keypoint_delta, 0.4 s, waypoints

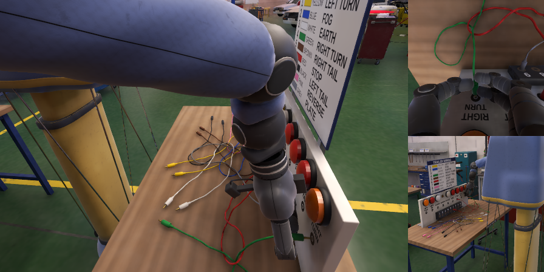R 143 410 264, 27 96 -6, 22 0 97, 2, tips 0 -16 159, 15 6 160, -15 13 161. Base. Camera 538, -3 53 85, 100 6 0

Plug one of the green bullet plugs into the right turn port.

R509502499500501504498501496t500505497i500497498m500496498 B500500500
